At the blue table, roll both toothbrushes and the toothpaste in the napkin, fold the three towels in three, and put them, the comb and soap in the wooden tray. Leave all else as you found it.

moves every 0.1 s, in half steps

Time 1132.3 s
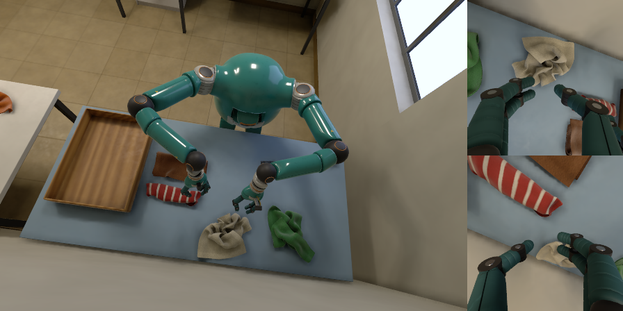C566 R483732303495596472592515535040t500471645i512528646m488528646e432674371 L536729287474587459405470497026t500521644i512477645m488478646e622679337

R515508499497508499500 L528490513518492521500t500493498i500505499m500505499
R516506498497506499500 L528488513517492524500t500505502i500498501m500497501
R518508498497506499500 L530490513517490524500i500499501m500498501
R518508498496508501500 L531490515516490522500
R517510500496508501500 L531490515518492521500
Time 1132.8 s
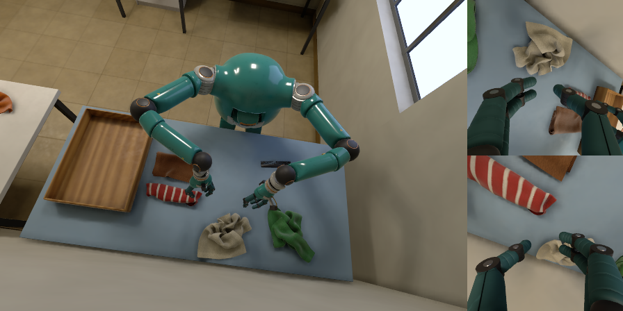C566 R488734303493595470595516528044t500469645i512530647m488530646e435675369 L544726291458586469414452482026t500522645i512478646m488478646e636682341

R517508500497508499500 L529488515518492521500
R518510498497508499500 L528488513516490522500
R518510498497508499500 L531490515517490524500
R518510498497508499500 L531490515517492524500
R518508498497508499500 L529490515516492522500
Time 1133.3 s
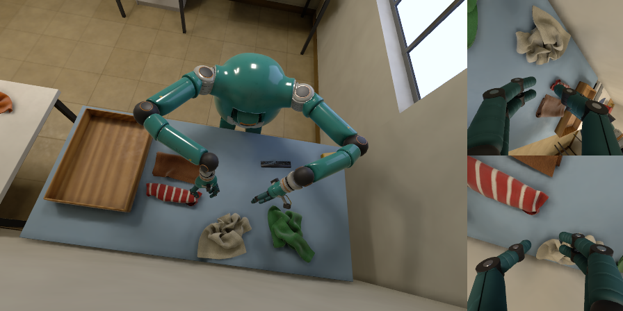C566 R493737303492594468597515520044t500469645i512530647m488530646e438676366 L552723296443579478428438467027t500523645i512478646m488478646e648685348

R516508498497508499500 L527490516518492521500
R516510498497508499500 L525490517518492521500
R518512498498508501500 L525490517522492520500
R520512497496508501500 L527490516526494519500
R520512497496508501500e521498486 L529488515527494516500
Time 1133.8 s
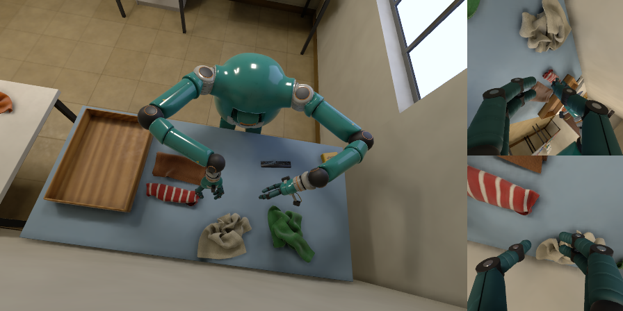C566 R498739302490593466598515512044t500469645i512530647m488530646e442677362 L559720301429569487445434449027t500523645i512478646m488478646e658688355

R520514495498508501500e519500487 L528488518529496515500
R521514495497506499500e519504487 L528488518527496516500e519500519
R522518496497506499500 L528488520527494516500
R524518496496508501500 L529484522526494514500
R523520494496508501500 L530488524528496513500
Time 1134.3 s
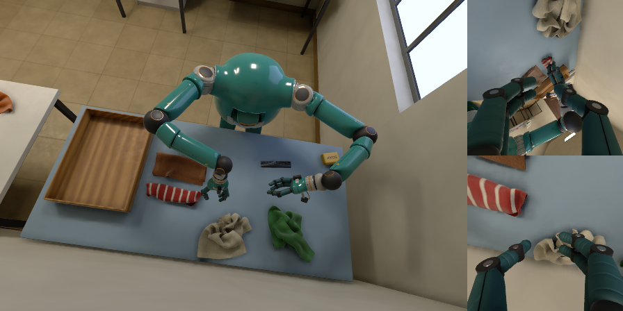C566 R504744301487592464599516505044t500469645i512530647m488530646e448679358 L566716307420560499458442431027t500523645i512478646m488478646e664689361

R523518494497508499500 L529488522527496516500
R523518494497508499500 L528488520527496516500
R523518494496508501500 L529488522529494515500
R524518496496508501500 L527488522529494515500
R521518495496508501500 L527488522527496516500
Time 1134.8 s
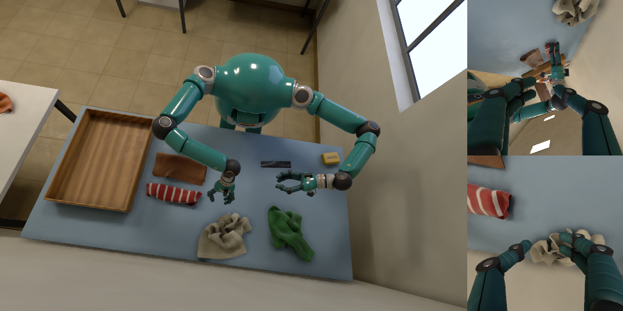C566 R511749299484591463599516497044t500469645i512530647m488530646e455682354 L574712313411546508470457415027t500523645i512478646m488478646e670689368

R521520495498508501500 L526490520527496516500
R521520495497508499500 L524490519527494516500
R520516495496508499500 L524490519527494516500
R520516495496508501500 L521490518527496516500
R520514495498506501500 L521492516527496516500
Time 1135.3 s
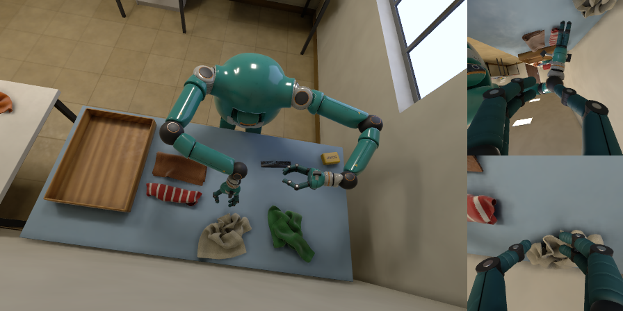C566 R516754298480590462598516488044t500469645i512530647m488530646e462685351 L580709319405528513480476405027t500523645i512478646m488478646e674689376

R515514495497506499500 L520492514527494516500
R513512495496508499500 L517492513527494516500
R514510497496508501500 L515494512527496516500
R512508498498508501500 L512498511526496514500
L506500506516498509500
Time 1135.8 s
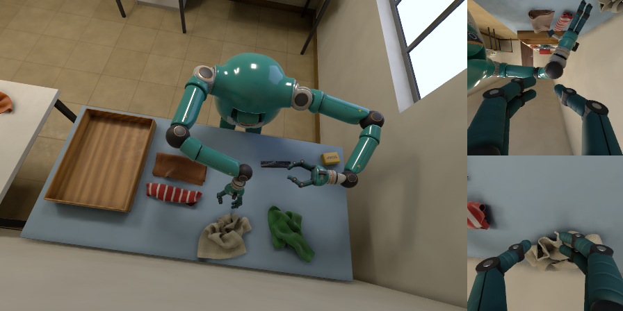C566 R520757297478589461597516481044t500469645i512530647m488530646e467688349 L585706322401510512487498401027t500523645i512478646m488478646e676688381

hold
hold
L500500500500500500500
R502500499497500499500t500504500i500496500m500497500
R504506499491498499500t500512500i500488500m500489500
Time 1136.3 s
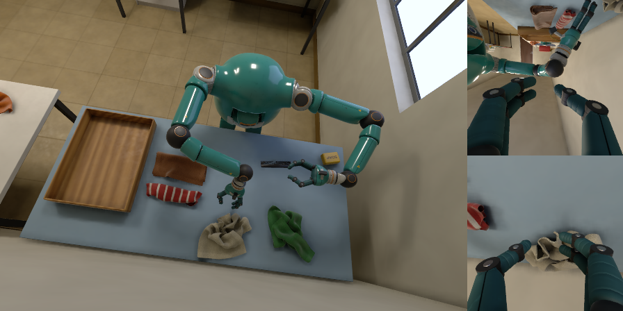C566 R520757297478589460597515480043t500470645i512529647m488530646e467688349 L585706323401508512488500401027t500523645i512478646m488478646e676688381

R504512499486496496500
R503516497483496495500t500502499i500498499m500499500e491500503
R505516496482496496500t500509497i500493498m500493498e494502502
R509516495482496496500t500501500i500499500m500499500e496512499
R509522495482494498500t500509498i500492499m500493499
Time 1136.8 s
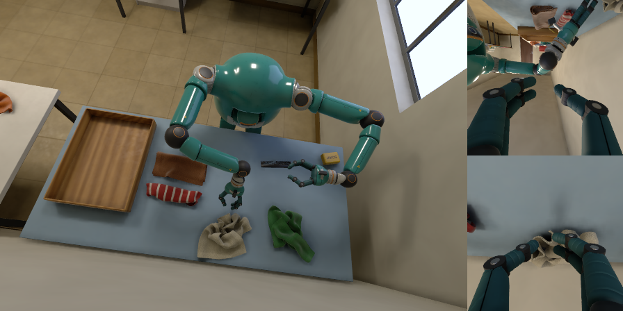C566 R522761296483582446598509482020t500482644i512518646m488519645e465689350 L585707323401508512488500401027t500523645i512478646m488478646e676688381

R509518495482494496500t500513495i500489496m500490497
R507518495482496496500t500498501i500501501m500499501
R505520496482496496500
R507516495482496496500t500491504
R505514496482496496500
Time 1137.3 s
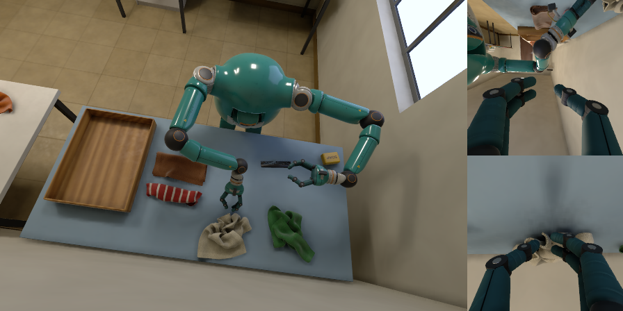C566 R524766294488572432599502485018t500482645i512517647m488517646e464695350 L585706323401508512488500401027t500523645i512478646m488478646e676688381

R506512498484494497500i500501500
R504506499491496499500
hold
hold
R498506494
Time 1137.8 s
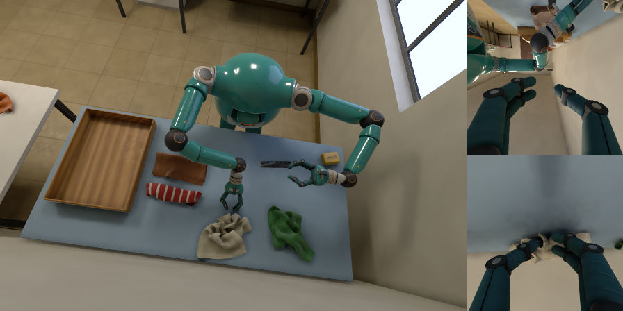C566 R525767293491567426599500488020t500481645i512518647m488518646e464697350 L585706323401508512488500401027t500523645i512478646m488478646e676688381

R499512490
R502514487
R501510485
R498506482
R498502482
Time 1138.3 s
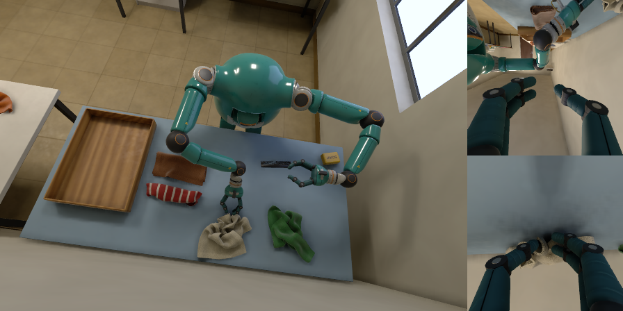C566 R525770289491567426599500488020t500481645i512518647m488518646e465700349 L585706323401508512488500401027t500523645i512478646m488478646e676688381

R497502480
R497502480
R498502482
R499500485
R499500492
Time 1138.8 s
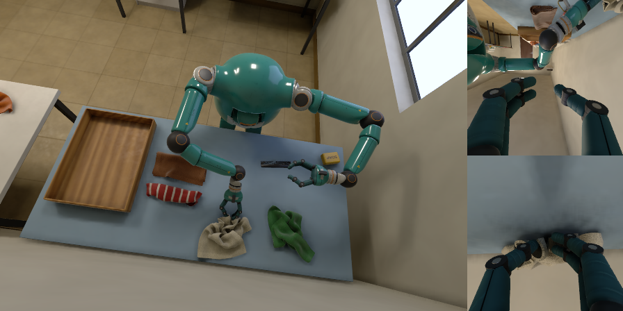C566 R524770284491567427599500488020t500481645i512518646m488518646e465700349 L585706323401508512488500401027t500523645i512478646m488478646e676688381

hold
hold
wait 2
R499498498
R498494494
R497492492
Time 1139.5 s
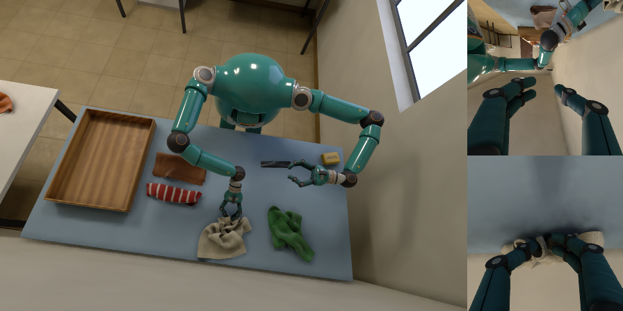C566 R524770283491567426599500488020t500481645i512518646m488518646e465700349 L585706323401508512488500401027t500523645i512478646m488478646e676688381

R498494494t500504500i500496500m500496500
R501496496t500505500i500495500m500495500
R504498499t500505500
R506500500t500505500i500495500m500495500
R506500498t500505500i500495500m500495500e508494497
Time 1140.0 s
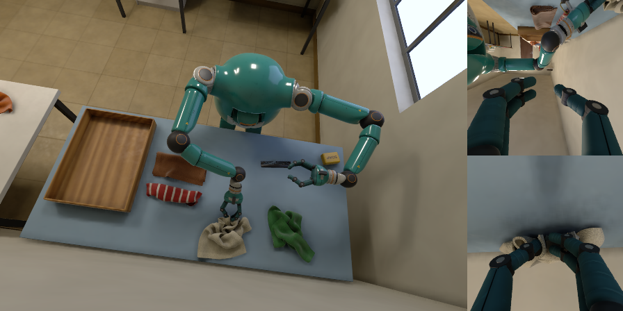C566 R524769283491567427599500488010t500486646i512513647m488513647e466699349 L585706323401508512488500401027t500523645i512478646m488478646e676688381

Rt500505500i500495500m500495500
Rt500505500i500495500m500495500 L500498500
Rt500505500i500495500m500495500
Rt500506500i500495500m500494500
Rt500506499i500494499m500494499
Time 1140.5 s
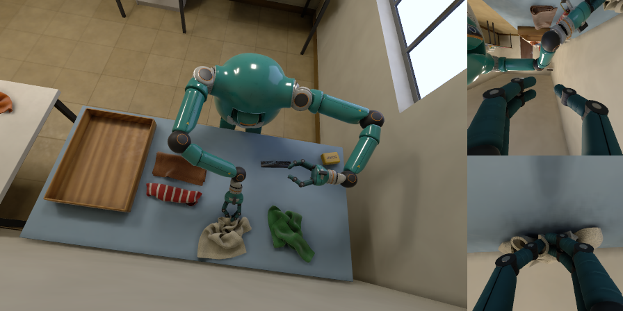C566 R525769282491567426599500488000t500492647i512508648m488508648e467699349 L585706323401508512488500401027t500523645i512478646m488478646e676688381

Rt500502499i500493499m500492499
Rt500508497i500494498m500493497
Rt500518491i500487494m500486493
Rt500528484i500481489m500479488
Rt500530482i500479488m500477487
hold
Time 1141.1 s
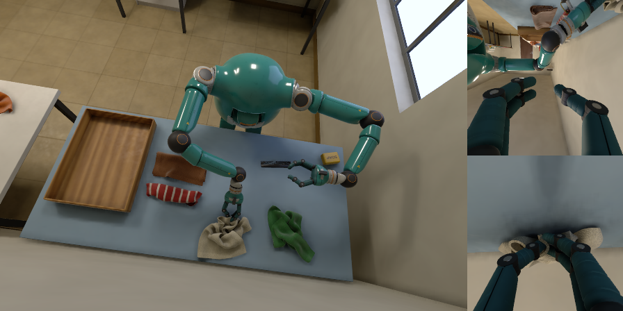C566 R525769282491567426599500488000t500494646i512503646m488506647e466699349 L585706323401508512488500401027t500523645i512478646m488478646e676688381

hold
R499484504502504493500
R500462511507512483500
R501446515511516477500
R499440515512518474500
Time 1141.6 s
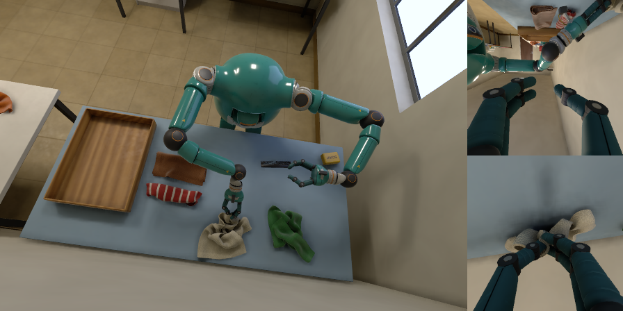C566 R525760285494572431597488478000t500494646i512503646m488506647e463695350 L585706323401508512488500401027t500523645i512478646m488478646e676688381

R499436515512518474500
R499440515511518477500e480468509
R500444517511518477500e481468511
R500444517510516475500
R499442515512516474500
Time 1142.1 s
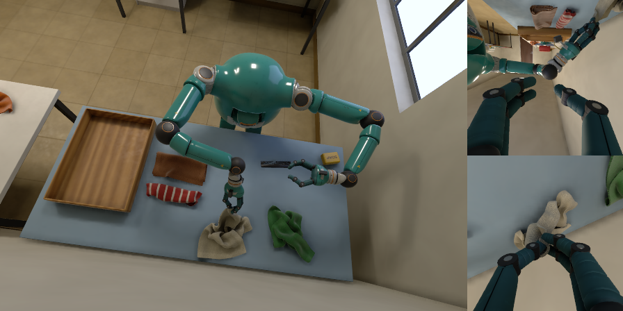C566 R524744290501580440587469461000t500494646i512502646m488506648e456687353 L585706323401508512488500401027t500523645i512478646m488478646e676688381

R499446515513518476500
R499444515511518477500
R500446517510518475500
R498444518512518474500
R498444518513516476500e482474515
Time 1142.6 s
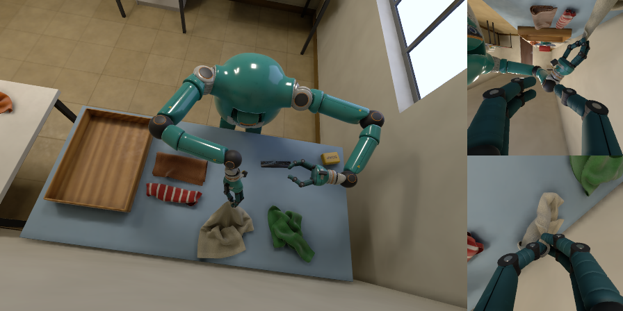C566 R524730294510585448571457445000t500494646i512502645m488506648e451682356 L585706323401508512488500401027t500523645i512478646m488478646e676688381

R498446518511516477500
R500446517510518475500
R498448518512518474500
R498446518512518474500
R498444520513518476500
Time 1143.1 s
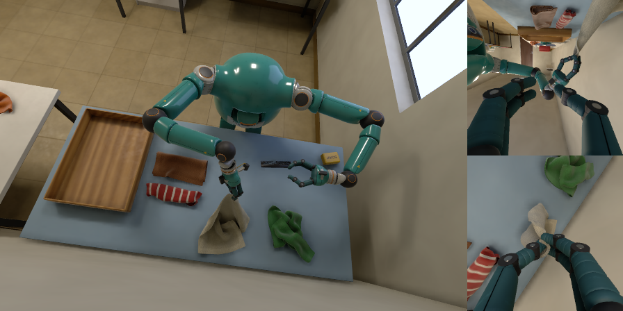C566 R524713300524586455547450428000t500494646i512501645m488506648e446677360 L585706323401508512488500401027t500523645i512478646m488478646e676688381

R498444520513516476500
R497446520510516475500
R497448520510518475500
R499446522511518477500
R499442522513516476500e486482515
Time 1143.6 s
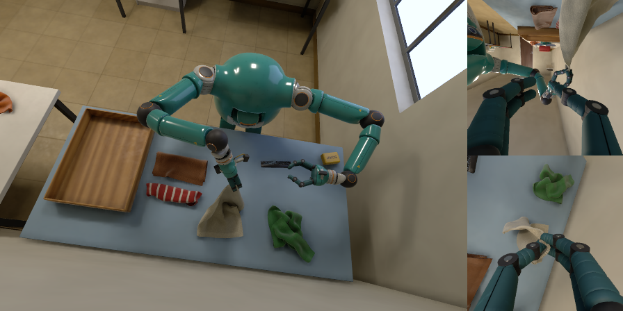C566 R524698306536584460523450416000t500495646i512501645m488506648e442674364 L585706323401508512488500401027t500523645i512478646m488478646e676688381

R498440524512516474500e483480519
R497440527510518475500
R497436529510518475500
R497438529513516476500
R497436529513516476500
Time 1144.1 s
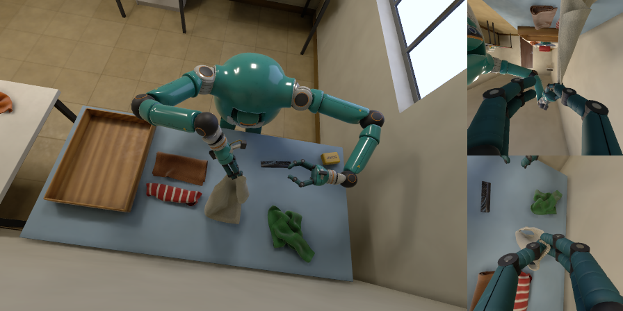C566 R523680313549578462498458409000t500495646i512501645m488506648e437669369 L585706323401508512488500401027t500523645i512478646m488478646e676688381

R498436530510518475500
R496436531510518475500
R496438531512516474500
R497440529512518474500e487480524
R497442527513518476500
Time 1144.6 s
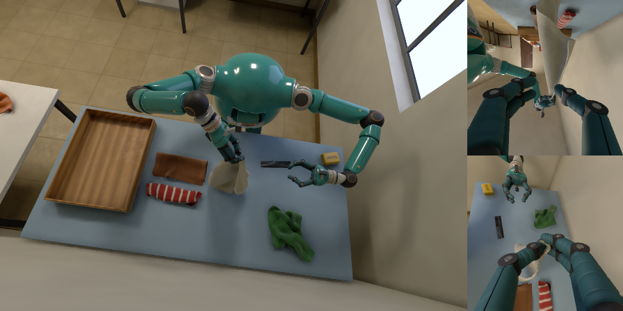C566 R522663322561569461473472408000t500495646i512501645m488506648e434665374 L585706323401508512488500401027t500523645i512478646m488478646e676688381

R497444527511516477500t500526483
R499448526510516475500
R498452524512518474500
R497458522512518474500
R498464520510516475500
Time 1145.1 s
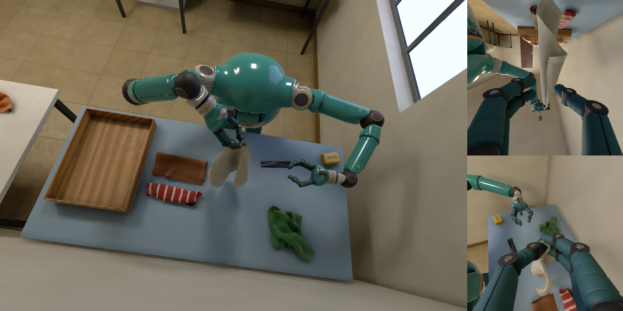C566 R522649328569558458454491412000t500495646i512501645m488506648e430662380 L585706323401508512488500401027t500523645i512478646m488478646e676688381

R499468515511516477500
R499478509509514482500
R499492504
hold
hold
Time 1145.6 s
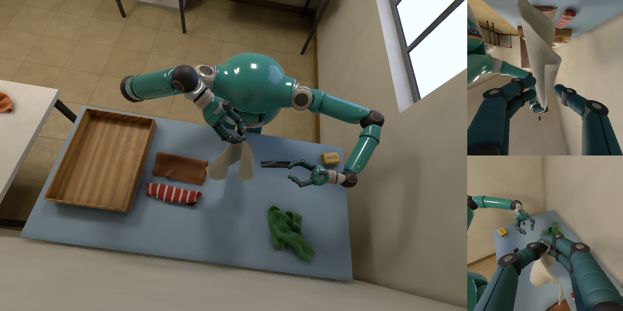C566 R522646330572553455447500415000t500495646i512501645m488506648e428662382 L585706323401508512488500401027t500523645i512478646m488478646e676688381

hold
hold
hold
hold
hold
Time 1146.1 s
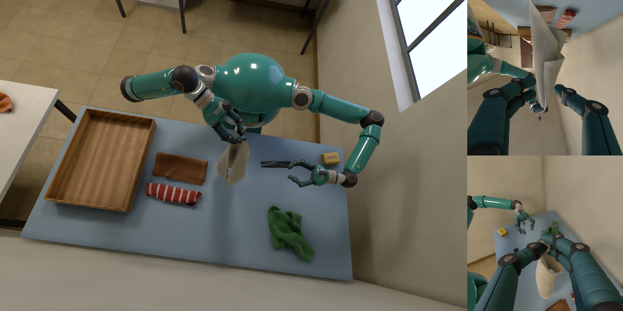C566 R522646330572553455447500415000t500495646i512501645m488506648e428662382 L585706323401508512488500401027t500523645i512478646m488478646e676688381

hold
hold
hold
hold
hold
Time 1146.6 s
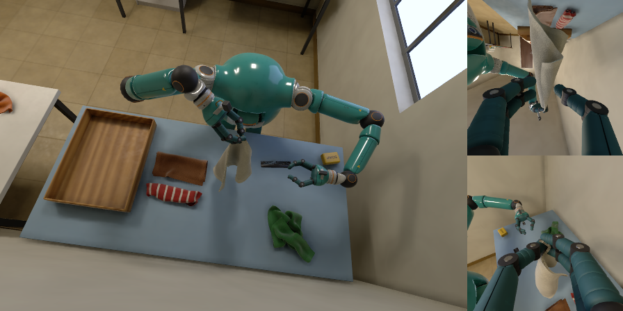C566 R522646330572553455447500415000t500495646i512501645m488506648e428662382 L585706323401508512488500401027t500523645i512478646m488478646e676688381

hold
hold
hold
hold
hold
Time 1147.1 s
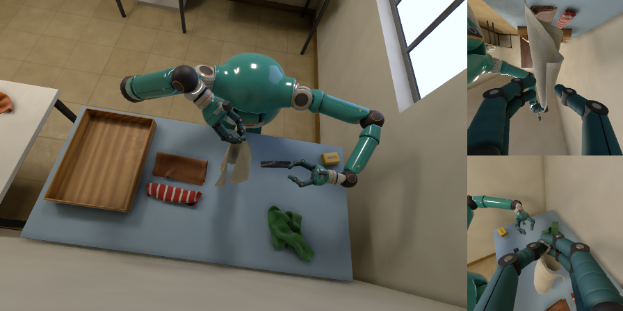C566 R522646330572553455447500415000t500495646i512501645m488506648e428662382 L585706323401508512488500401027t500523645i512478646m488478646e676688381

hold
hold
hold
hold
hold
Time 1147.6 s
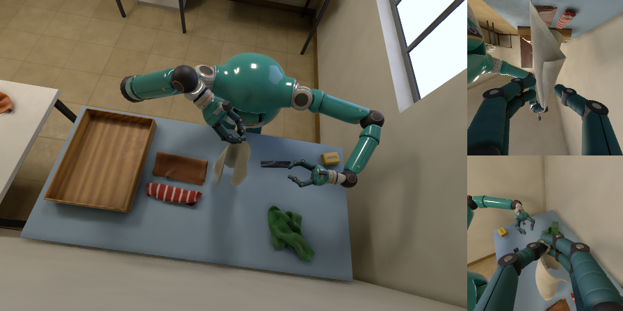C566 R522646330572553455447500415000t500495646i512501645m488506648e428662382 L585706323401508512488500401027t500523645i512478646m488478646e676688381

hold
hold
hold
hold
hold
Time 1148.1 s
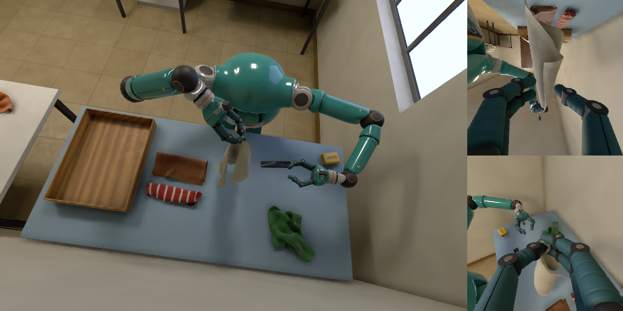C566 R522646330572553455447500415000t500495646i512501645m488506648e428662382 L585706323401508512488500401027t500523645i512478646m488478646e676688381

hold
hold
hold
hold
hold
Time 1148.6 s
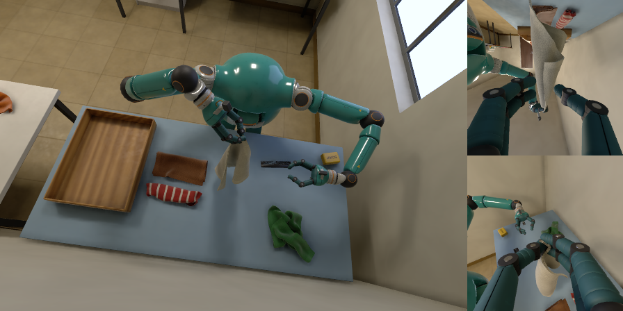C566 R522646330572553455447500415000t500495646i512501645m488506648e428662382 L585706323401508512488500401027t500523645i512478646m488478646e676688381

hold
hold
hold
R500500500500502500500
R500500500500510500500 L494500502500496500500
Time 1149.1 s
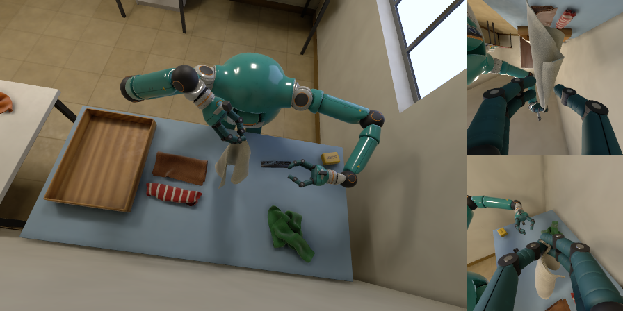C566 R522646330571553454446500416000t500495646i512501645m488506648e428662382 L585706323401508512488500401027t500523645i512478646m488478646e676688381

R501500502500518500500 L489502504500492500500
R501498504500520500500 L487502505500492500500
R501498502500520500500 L487502505500492500500
R502500499500522500500 L485500505502492499500
R502500499500522500500 L483500506502492499500
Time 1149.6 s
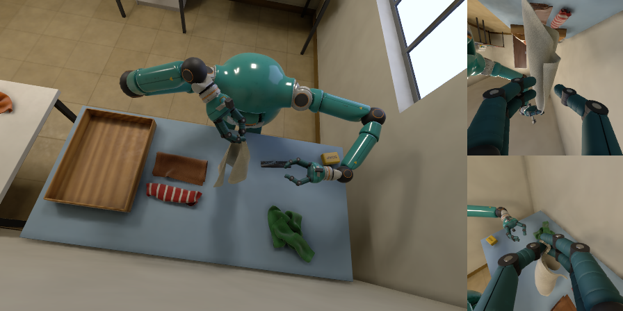C566 R522645330561553441430500428000t500495646i512501645m488506648e429658385 L581706324400509504496501400027t500523645i512478646m488478646e677686383

R503500501500520500500 L483502506500492500500
R500500500500522500500e506480511 L483502506500492500500
R500500500500522500500 L480500505500492500500
R501498502500522500500 L479500505500492500500
R503500501500520500500 L479500505500492500500
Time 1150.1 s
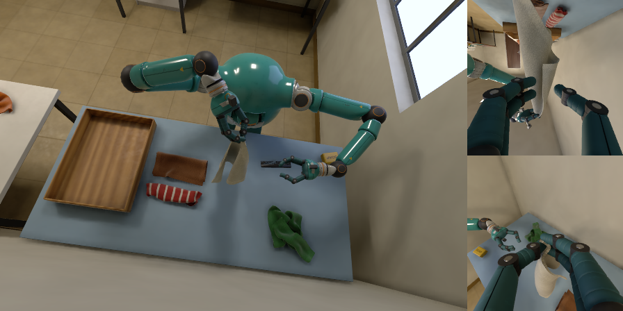C566 R522645330548553430417500444000t500495646i512501645m488506648e431653386 L575707325400508497503500400027t500523645i512478646m488478646e677684385

R502500499500520500500 L479502507500492500500
R502500499500522500500 L479502507500492500500
R502500499500522500500 L479500505500492500500
R502500499501522502500 L479500505500492500500
R502498499501522502500 L479502507500492500500
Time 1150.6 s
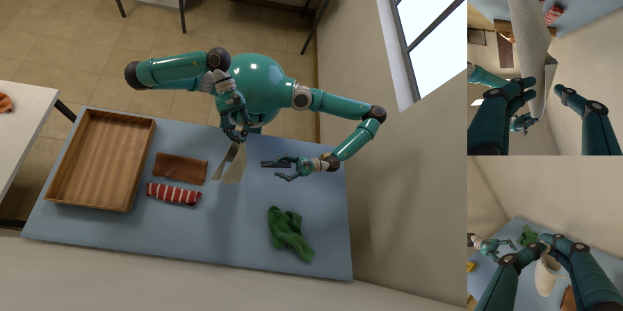C566 R522645330532553422408500462000t500495645i512501645m488506648e436648385 L569707326401508489511500401027t500523645i512478646m488478646e677684385

R500498500500522500500 L481502507500492500500
R501500502500520500500 L480500505500492500500
R503500501500520500500 L479500505500492500500
R502500499498522501500 L481502507500490500500
R502498499498522501500 L483502506500490500500
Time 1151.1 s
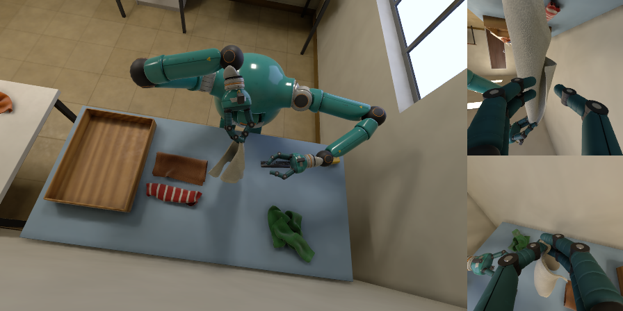C566 R522645329516553417402500481000t500495645i512501645m488506648e443642384 L564707328402508481519500402027t500523645i512478646m488478646e677685385

R502500499500522500500 L483500506500492500500
R502500499500520500500 L484502503500492500500
R501500497500520500500 L484502503500492500500
R502498499500522500500e530478500 L485500505500492500500
R502498499500522500500 L489500504500492500500
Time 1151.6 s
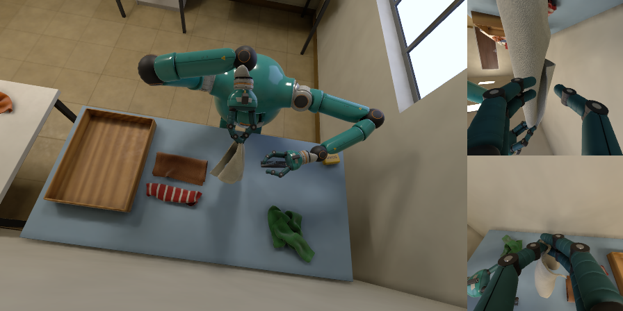C566 R522645329499553415400500501000t500495645i512501645m488506648e451637383 L559707328404508473527500404027t500523645i512478646m488478646e677688383

R503498501500518500500 L491502505500494500500
R504500501499514503500e529510469 L494502502500496500500
R504498501499512503500e542550420 L494500502499496498500
R499502496500508500500e536558422
R496502495501504497500e515530465 L499500498500498500500
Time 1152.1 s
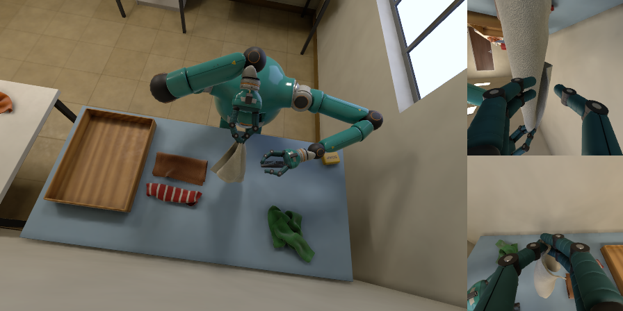C566 R522645329490553416401500512000t500495645i512501645m488506648e460643371 L558708329405509469531500405027t500523645i512478646m488478646e678691383

R498500501
hold
hold
hold
hold
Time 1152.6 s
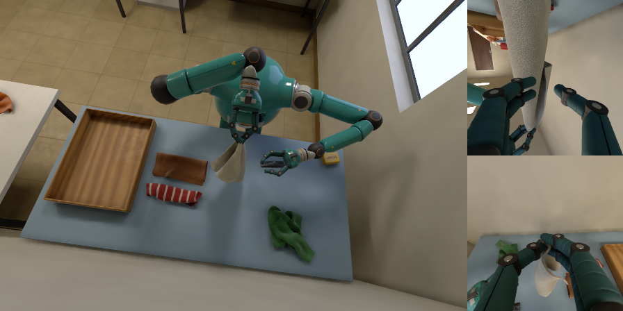C566 R522645329490553416401500512000t500495645i512501645m488506648e460644370 L558708329405508469531500405027t500523645i512478646m488478646e678691383

hold
L500500500
hold
hold
hold
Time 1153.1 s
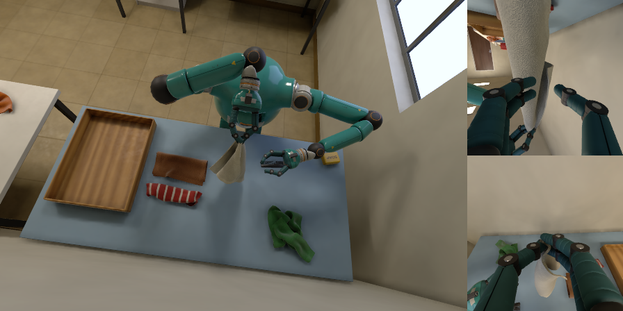C566 R522645329490553416401500512000t500495645i512501645m488506648e460644370 L558708329405508469531500405027t500523645i512478646m488478646e678691383

hold
hold
hold
hold
hold
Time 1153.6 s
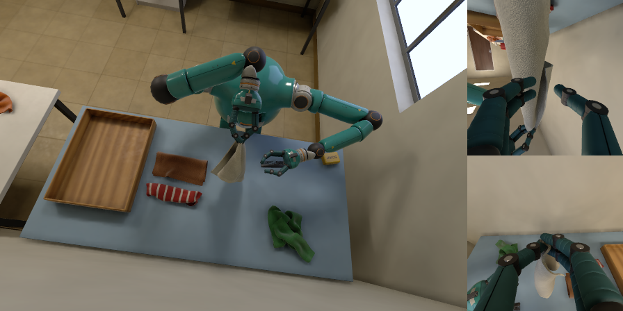C566 R522645329490553416401500512000t500495645i512501645m488506648e460644370 L558708329405508469531500405027t500523645i512478646m488478646e678691383

hold
hold
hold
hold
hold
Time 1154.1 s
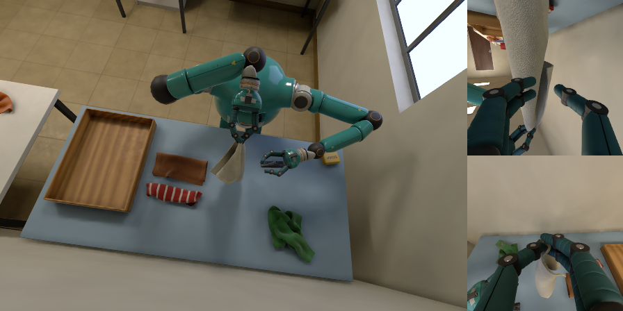C566 R522645329490553416401500512000t500495645i512501645m488506648e460644370 L558708329405508469531500405027t500523645i512478646m488478646e678691383

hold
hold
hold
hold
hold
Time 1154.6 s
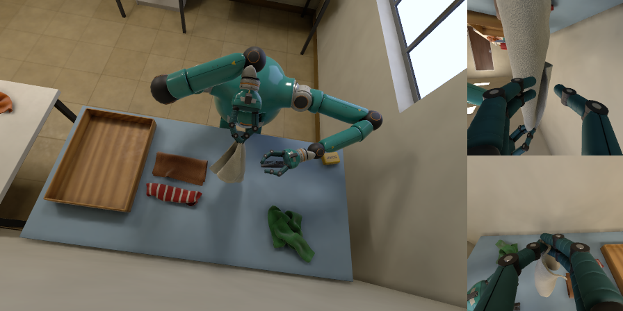C566 R522645329490553416401500512000t500495645i512501645m488506648e460644370 L558708329405508469531500405027t500523645i512478646m488478646e678691383

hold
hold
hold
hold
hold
